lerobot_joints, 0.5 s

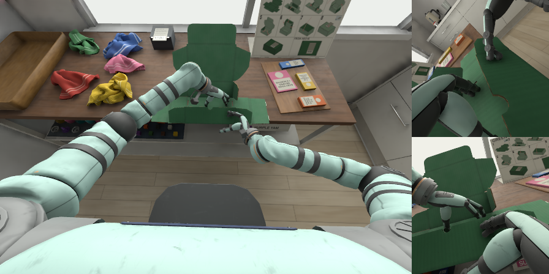R joints 32 52 -61 126 147 59 -51, 442 -70 804, 32 81 -50, 92 -40 -5, 81, tips 13 -11 103, 18 88 104, 6 79 106. L joints 62 18 -43 67 90 -75 -18, 549 -32 773, 1 -2 -100, -16 99 -2, 81, tips 12 7 103, 18 -89 104, 2 -92 105. Torso joints 198. Base. Head 2 55. Camera 148 2 1295, 41 2 -91, 3 -100 0
{"right_j1.pos": 32.4, "right_j2.pos": 51.5, "right_j3.pos": -61.0, "right_j4.pos": 125.6, "right_j5.pos": 147.4, "right_j6.pos": 58.6, "right_j7.pos": -50.7, "right_grip.pos": 100, "right_thumb_x.pos": 12.8, "right_thumb_y.pos": -10.5, "right_thumb_z.pos": 103.2, "right_index_x.pos": 18.5, "right_index_y.pos": 88.4, "right_index_z.pos": 104.5, "right_middle_x.pos": 5.8, "right_middle_y.pos": 79.4, "right_middle_z.pos": 105.8, "left_j1.pos": 61.7, "left_j2.pos": 18.2, "left_j3.pos": -43.3, "left_j4.pos": 67.4, "left_j5.pos": 90.4, "left_j6.pos": -74.7, "left_j7.pos": -18.4, "left_grip.pos": 100, "left_thumb_x.pos": 12.1, "left_thumb_y.pos": 7.3, "left_thumb_z.pos": 103.0, "left_index_x.pos": 17.8, "left_index_y.pos": -89.1, "left_index_z.pos": 104.2, "left_middle_x.pos": 1.9, "left_middle_y.pos": -91.5, "left_middle_z.pos": 105.0, "t1.pos": 197.8, "forward.pos": 0.0, "left.pos": 0.0, "turn_left.pos": 0.0, "pan.pos": 1.6, "tilt.pos": 55.4}

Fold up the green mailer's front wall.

{"right_j1.pos": 28.9, "right_j2.pos": 52.4, "right_j3.pos": -60.0, "right_j4.pos": 130.0, "right_j5.pos": 144.3, "right_j6.pos": 58.7, "right_j7.pos": -48.5, "right_grip.pos": 100, "right_thumb_x.pos": 12.6, "right_thumb_y.pos": -10.3, "right_thumb_z.pos": 103.3, "right_index_x.pos": 18.4, "right_index_y.pos": 89.0, "right_index_z.pos": 104.7, "right_middle_x.pos": -0.7, "right_middle_y.pos": 104.9, "right_middle_z.pos": 101.1, "left_j1.pos": 61.7, "left_j2.pos": 17.6, "left_j3.pos": -43.9, "left_j4.pos": 66.2, "left_j5.pos": 90.1, "left_j6.pos": -74.9, "left_j7.pos": -18.5, "left_grip.pos": 100, "left_thumb_x.pos": 14.6, "left_thumb_y.pos": 6.3, "left_thumb_z.pos": 103.6, "left_index_x.pos": 17.8, "left_index_y.pos": -89.0, "left_index_z.pos": 104.3, "left_middle_x.pos": 6.0, "left_middle_y.pos": -87.3, "left_middle_z.pos": 106.1, "t1.pos": 196.7, "forward.pos": 0.0, "left.pos": 0.0, "turn_left.pos": 0.0, "pan.pos": 1.6, "tilt.pos": 55.4}
